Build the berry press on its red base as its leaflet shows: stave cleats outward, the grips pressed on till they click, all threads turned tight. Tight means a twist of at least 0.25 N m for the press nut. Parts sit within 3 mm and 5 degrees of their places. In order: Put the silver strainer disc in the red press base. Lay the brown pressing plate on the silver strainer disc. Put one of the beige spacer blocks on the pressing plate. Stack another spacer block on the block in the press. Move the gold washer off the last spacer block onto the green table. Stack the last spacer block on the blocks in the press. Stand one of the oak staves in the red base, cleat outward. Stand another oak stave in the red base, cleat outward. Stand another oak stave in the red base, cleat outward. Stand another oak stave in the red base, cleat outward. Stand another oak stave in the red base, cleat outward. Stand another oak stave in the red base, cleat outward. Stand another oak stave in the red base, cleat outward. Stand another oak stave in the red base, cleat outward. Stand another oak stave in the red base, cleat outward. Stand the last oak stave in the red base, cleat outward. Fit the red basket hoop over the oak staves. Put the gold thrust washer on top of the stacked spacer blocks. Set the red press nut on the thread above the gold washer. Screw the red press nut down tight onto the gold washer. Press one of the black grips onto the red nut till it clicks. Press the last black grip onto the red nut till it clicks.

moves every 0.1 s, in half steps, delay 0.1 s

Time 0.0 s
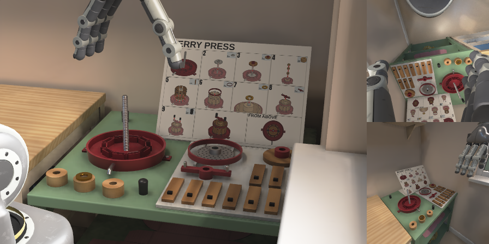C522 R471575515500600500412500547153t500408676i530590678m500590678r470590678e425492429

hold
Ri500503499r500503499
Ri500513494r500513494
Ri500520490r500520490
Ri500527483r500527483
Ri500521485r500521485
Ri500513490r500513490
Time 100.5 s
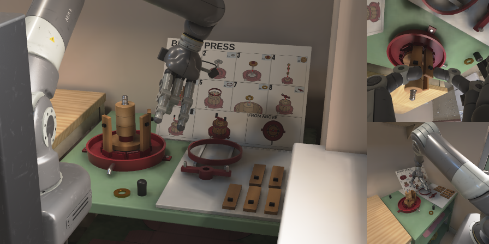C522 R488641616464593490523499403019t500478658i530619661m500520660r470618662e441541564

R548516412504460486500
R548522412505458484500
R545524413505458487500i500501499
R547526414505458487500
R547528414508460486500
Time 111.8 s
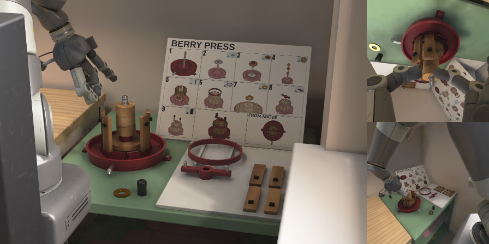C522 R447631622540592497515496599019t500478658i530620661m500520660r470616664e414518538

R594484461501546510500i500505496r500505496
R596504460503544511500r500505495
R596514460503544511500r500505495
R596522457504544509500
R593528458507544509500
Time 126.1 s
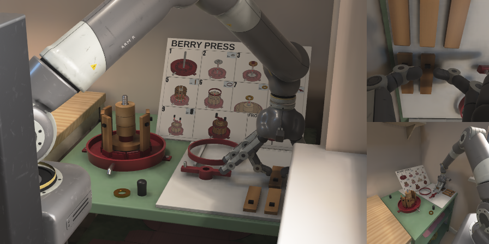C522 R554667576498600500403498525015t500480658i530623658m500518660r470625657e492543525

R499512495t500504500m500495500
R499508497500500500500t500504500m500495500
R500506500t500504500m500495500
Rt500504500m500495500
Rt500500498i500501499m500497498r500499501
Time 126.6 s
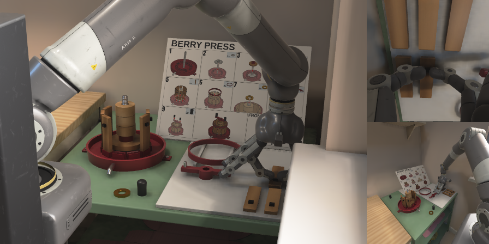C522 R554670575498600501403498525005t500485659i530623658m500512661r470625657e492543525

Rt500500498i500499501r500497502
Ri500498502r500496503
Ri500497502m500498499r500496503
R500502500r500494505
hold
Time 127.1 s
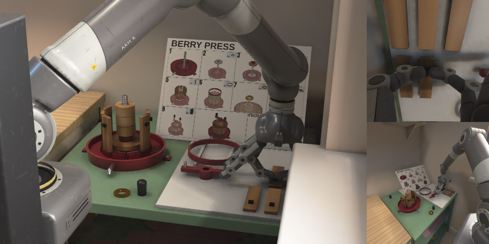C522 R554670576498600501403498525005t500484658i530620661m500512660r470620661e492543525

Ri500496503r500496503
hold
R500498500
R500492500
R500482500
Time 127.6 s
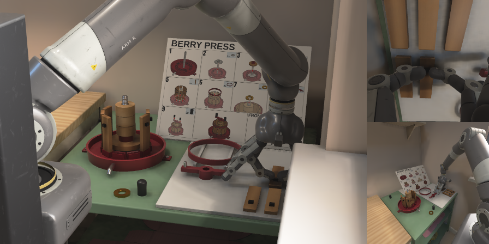C522 R554670576498600501403498525005t500484658i530616664m500512660r470615665e492543525

R500472500
R498462499508500498500
R499456497514500497500
R500450496519500495500
R499452497522500495500
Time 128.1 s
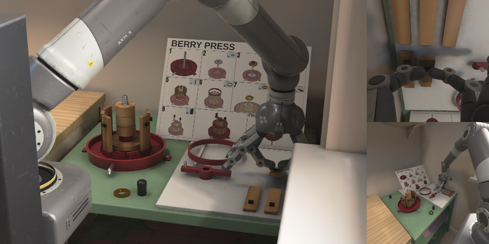C522 R554660575500600508403498525005t500484658i530615664m500512660r470615665e488535518

R499458497522502495500
R499464497522502495500
R499470497521500496500
R499474497519500495500
R499478497515500498500
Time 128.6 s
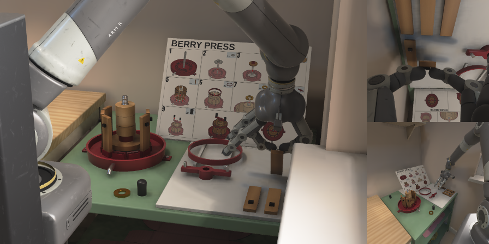C522 R554650575506596527403498526005t500484658i530615664m500512660r470615665e484528506

R498482499510500499500
R500490500505500499500
hold
hold
R500500500
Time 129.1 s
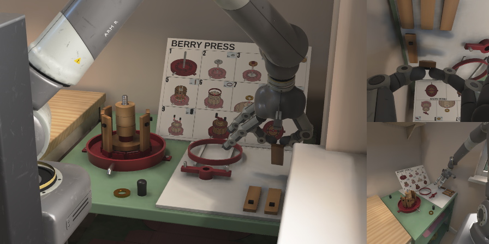C522 R553647575507594533403498526005t500484658i530615664m500512660r470615665e483526502

hold
R500500500507500500500
R498502499516500496500
R500500496517500494500
R499498497
hold
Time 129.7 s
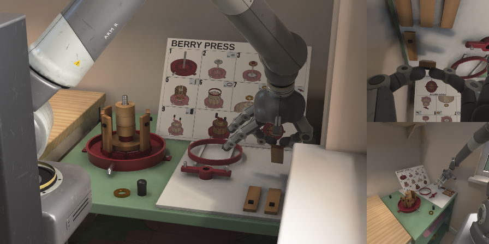C522 R554647575510590542403498526005t500484658i530615664m500512660r470615665e484526496

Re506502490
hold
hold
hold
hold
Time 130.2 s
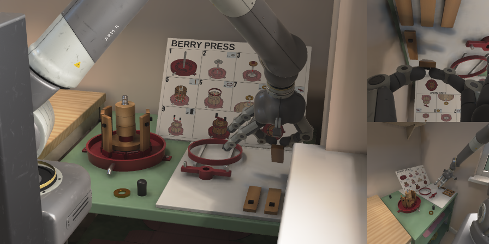C522 R553647575510590542403498526005t500484658i530615664m500512660r470615665e485526495

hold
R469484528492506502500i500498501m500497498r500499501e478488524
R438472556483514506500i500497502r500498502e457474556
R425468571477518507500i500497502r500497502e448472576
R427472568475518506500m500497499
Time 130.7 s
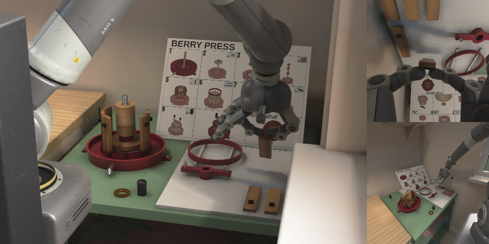C522 R543642585509594532406498534005t500483658i530613666m500511660r470613666e478522505

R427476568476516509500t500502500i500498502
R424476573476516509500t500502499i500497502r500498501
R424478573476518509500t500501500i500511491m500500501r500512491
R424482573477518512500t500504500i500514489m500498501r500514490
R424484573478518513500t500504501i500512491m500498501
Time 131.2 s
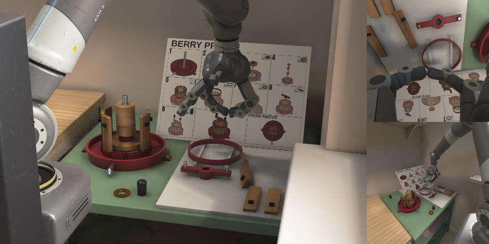C522 R522636603504599510413499549000t500486657i530620661m500509659r470621660e468523524

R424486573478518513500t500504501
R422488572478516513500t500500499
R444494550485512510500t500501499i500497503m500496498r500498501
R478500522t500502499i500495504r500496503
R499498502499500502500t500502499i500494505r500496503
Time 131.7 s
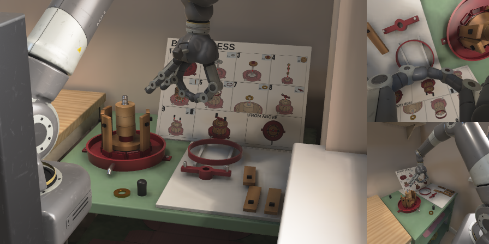C522 R506634618496600494420500560000t500488658i530622659m500507660r470619662e466530539

Ri500495504r500499501
R500502500i500494505
R501500498500504500500i500494504r500504497
R515496479501532498500t500499499i500498501m500500499
R531494460504562498500t500494500i500506495m500507500r500505496
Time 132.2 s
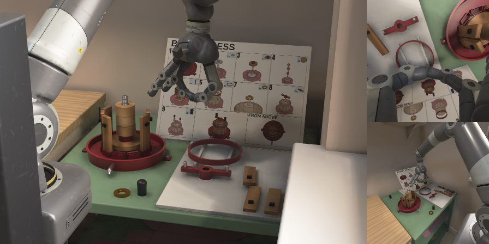C522 R507634616496600495426500568000t500487658i530614666m500508660r470618663e466529538

R537502450505576496500t500491500i500511492m500512500r500505495
R538512448503580495500t500492500i500509493r500505495
R536522452502580497500r500505496
R535528453502580497500t500497500r500505496
R535530453500580496500m500501500
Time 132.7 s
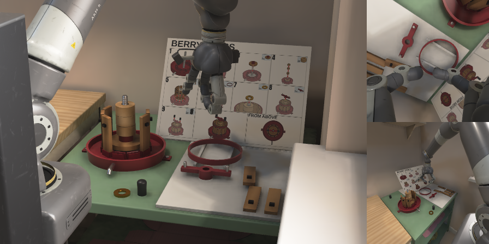C522 R517638602498600500494499600018t500479657i530625657m500519660r470621660e464524533

R532532454499580495500r500503497
R531534456499580495500r500502498
R533536457499578495500
R532536458499578495500
R531536460496580495500
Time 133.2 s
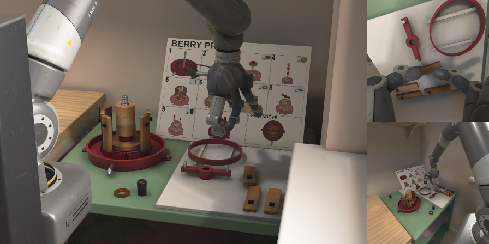C522 R527647590502600499565499576019t500478658i530625657m500520660r470625657e463525535

R532538458496580495500
R532540458496578495500
R531538460495578497500
R530540462497578498500
R527546467497566498500
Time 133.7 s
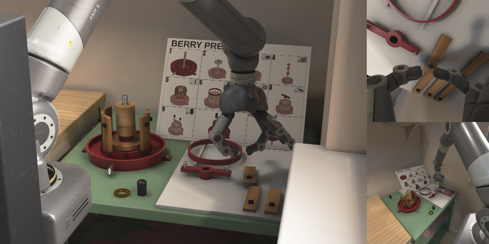C522 R535658579502600492600499509019t500478658i530625657m500520660r470625657e466531542

R521550473496552500500
R511534486498528499500
R502512497500508500500
R498498499
hold
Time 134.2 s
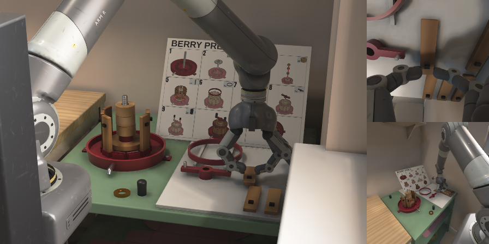C522 R538665575499600491599499484019t500478658i530625657m500520660r470625657e469536545

Rt500504500m500497500
R500506500t500505500m500495500
R500512500t500505500m500495500
R502514501t500504500m500495500
R500510500t500503500m500495500
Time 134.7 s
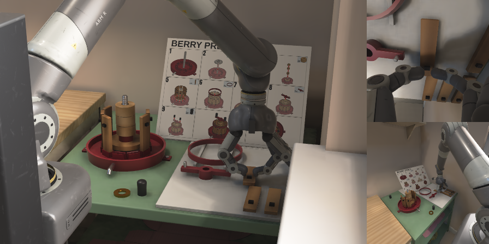C522 R538667575499600490599499485009t500483658i530625657m500514660r470625657e470537546

R500506500t500503500m500495500
Rt500504500m500495500
Rt500500499i500499501m500498498r500499501
Rt500501499i500496503m500497498r500494505
Ri500495505r500493506
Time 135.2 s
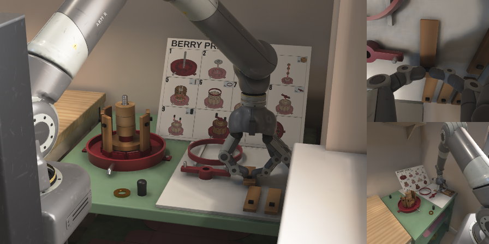C522 R538668575500600491599499485005t500483658i530623658m500512660r470623658e470538546

Rt500501499i500495504m500498499r500493506
Ri500493505r500493505
hold
Ri500494505
Ri500496503r500497502
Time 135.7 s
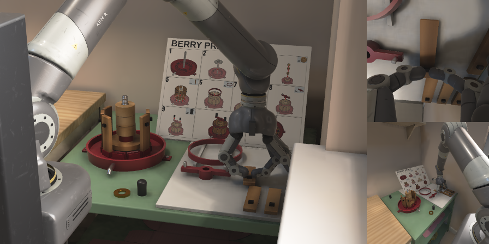C522 R538668575499600491599499485005t500483658i530614665m500512660r470613666e470538546

R500498500
R500494500i500499500
R500484500t500502499i500499500
R498472499
R500462500
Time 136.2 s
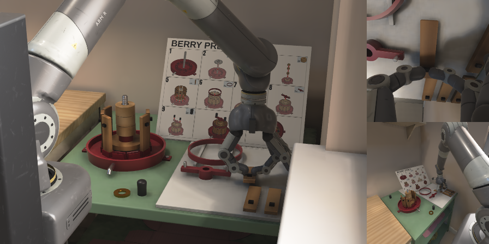C522 R538665575500600491599499485005t500483658i530610668m500512660r470611667e469536545

R500456500
R500452500
R500452500
R500458500
R500464500
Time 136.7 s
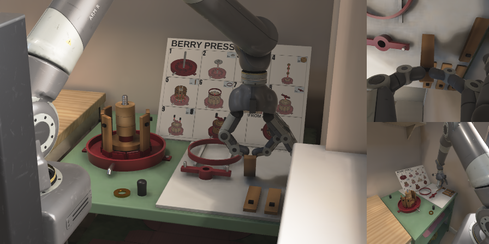C522 R538652575500600491599499485005t500484658i530610668m500512660r470611667e465531541

R500468500
R500472500
R500478500
R500482500
R500490500
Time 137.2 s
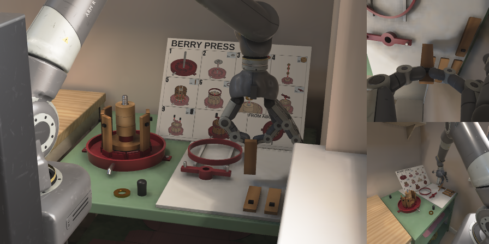C522 R538645575500600491599499485005t500484658i530610668m500512660r470611667e463528539

R500496500
hold
hold
R494490506498504499500t500502499m500496498
R486476515497508501500t500504498i500496503m500493497r500496503
R476460525495512501500t500505498i500494504r500492505
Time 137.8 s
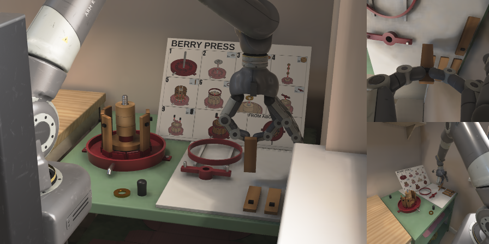C522 R537643576500599490598499483005t500483658i530610668m500512660r470611668e462528540

R467448532493514500500i500492505m500492496r500492505
R451446547492518502500i500492505r500493504
R437446562491522504500i500492504r500494503
R430454570489524503500
R426460572488524504500i500496502r500496502
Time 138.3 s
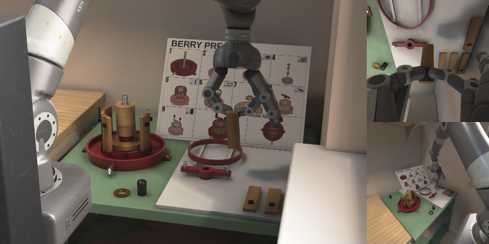C522 R524629589496599484594498466005t500484658i530598675m500511660r470600674e453527544

R426464572490522505500i500497501r500496502
R428468573490522505500
R425470574491524507500
R425474574491524507500
R425476574490522508500
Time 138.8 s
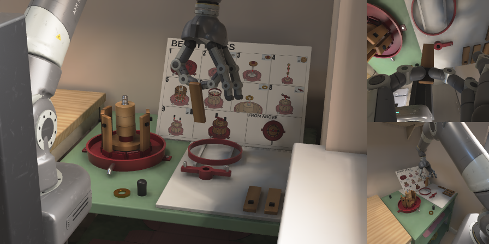C522 R504620609488596477584498446005t500484658i530594676m500511660r470596676e447533554

R422480575492522509500
R422486575493524508500
R426490572493524508500
R435498566493520508500
R444508555495516509500
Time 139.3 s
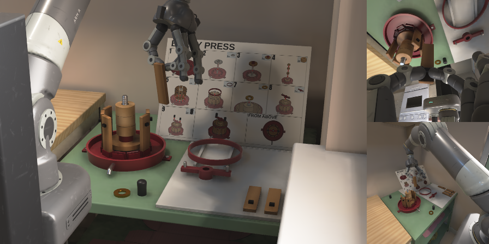C522 R483615629476593473570497429005t500484658i530594676m500511660r470596676e446545565

R457522540498512508500
R473536526500508504500
R487550513499506502500
R497556505
R502560501
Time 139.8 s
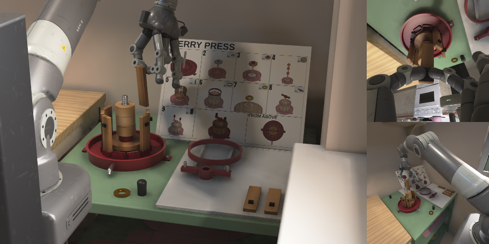C522 R474624637471592472564497423005t500484658i530594676m500511660r470596676e446552571

R501558498
R501556498
R500552500
R500548500
R500540500
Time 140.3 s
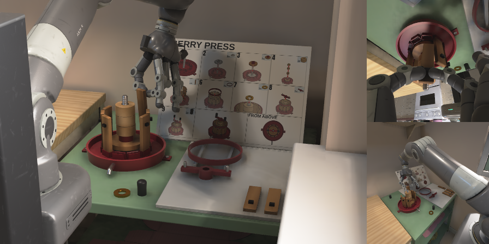C522 R474640637470591473564498423005t500484658i530594676m500511660r470596676e445556573

R500524500
hold
hold
R500498500
R500500500502500501500
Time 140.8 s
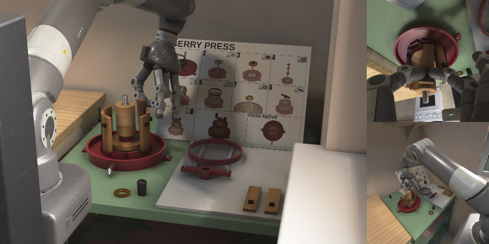C522 R474644637471592473564498423005t500484658i530594676m500511660r470596676e445557573

R500500500505502503500
R503498499506504506500
R503502499504502505500
R500506500
R500510500
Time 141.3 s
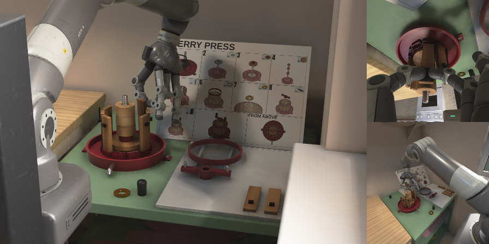C522 R474644637467591477563503422005t500484658i530594676m500511660r470596676e446556572

R501512498
R503512499
R503510502
R503510502
R503510502
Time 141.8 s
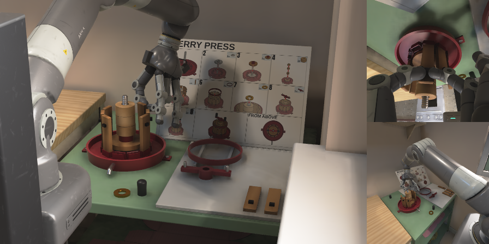C522 R475647637467591476563502422005t500484658i530594676m500511660r470596676e447557573

R503508502
R501508503
R502506501
R500502500
hold
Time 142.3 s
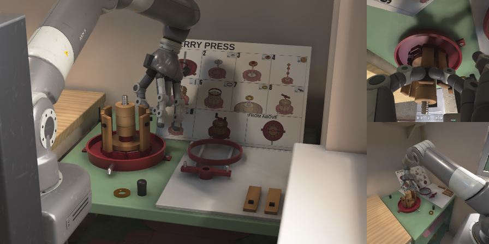C522 R475649637467591477563503422005t500484658i530594676m500511660r470596676e447559574

hold
R500500500m500494497r500499500
Rt500501499m500498499
R500498500t500499500m500501500r500501500
R502496501t500498500m500502500r500501500
R507486504t500496500m500504500
R512474503t500494500i500513494m500508500r500512494
R524462484501496498500i500517491r500517490
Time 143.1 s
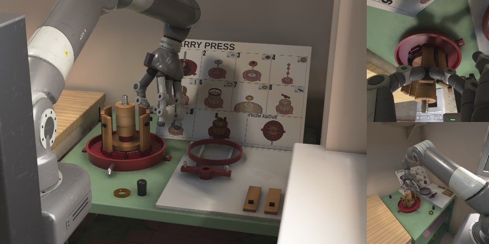C522 R476647638467592477563502422010t500481658i530595676m500514660r470596676e448559573

R537458457505490496500t500498500i500517490r500516490
R548472431507486492500i500516489r500513491
R554494414505484491500i500513490r500513490
R555508409505482491500i500509493
R557512408506482490500i500505496r500505495
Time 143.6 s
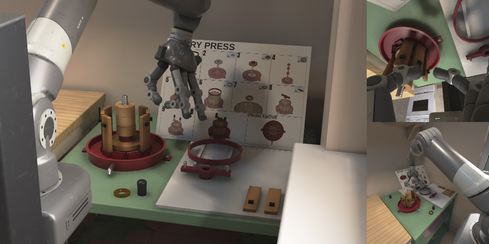C522 R488641622475594478571502430019t500478658i530621660m500520660r470621660e447543563

R558514407508482491500
R556518407508482491500r500503497
R555522409508482491500
R555522409508482491500i500501499r500505496
R557522408508482491500r500505496
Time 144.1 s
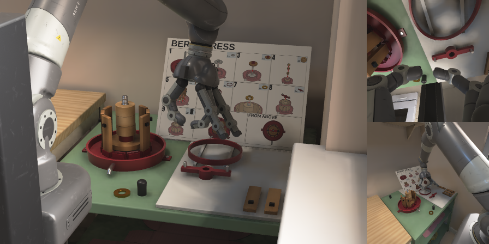C522 R504647597486597483582502443019t500478658i530623658m500520660r470622660e448531551

R557524408508482491500r500502498
R555528409508482491500i500502498
R553528411510484492500r500501499
R553530411509484493500
R555530409509482493500
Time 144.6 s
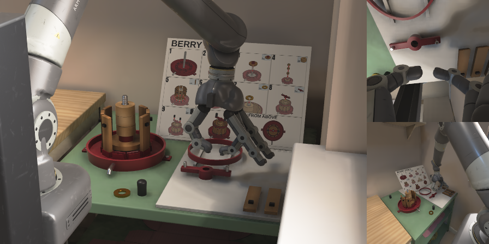C522 R520654572495599490591500458019t500478658i530623659m500520660r470623659e455525541

R556532410511482493500
R554534414511484493500i500503497
R544542426508486495500
R533546445507490497500
R517530471
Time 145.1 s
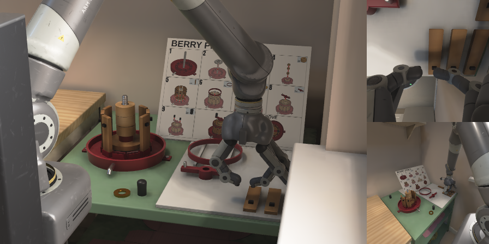C522 R534665550501600498596499473019t500478658i530623659m500520660r470623658e467526532

R503510490501498498500
hold
R499498502
R501500498t500504500i500502498m500496500
R502506501t500505500m500495500
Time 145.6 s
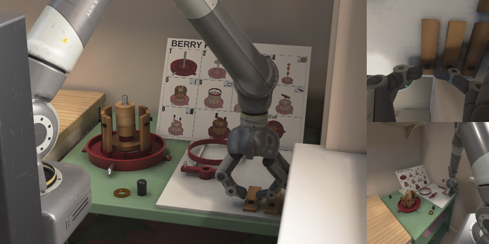C522 R535667547502600499597498475019t500478658i530622659m500520660r470623658e468526531

R501510503t500505500m500495500
R501510503t500504500m500495500
R500510500t500503500m500495500
Rt500504500m500495500
R500504500t500504500m500495500
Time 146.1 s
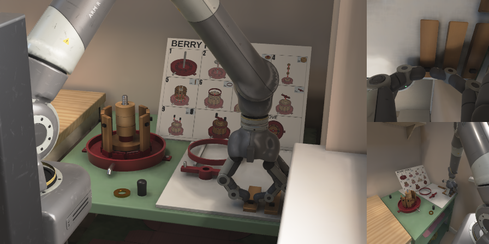C522 R536670548502600499597498475005t500484658i530621660m500512660r470623658e470528532

Rt500501499m500498499r500501499
Rt500501498i500499500m500497498r500498502
Ri500498502r500496503
Ri500498502r500496503
Rr500497502
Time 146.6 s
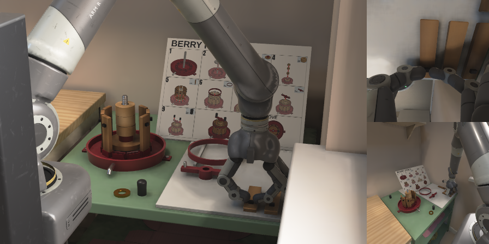C522 R536670548502600499597498475005t500484658i530617663m500512660r470618663e470528532

hold
Ri500499501r500503498
hold
R500498500
R500492500
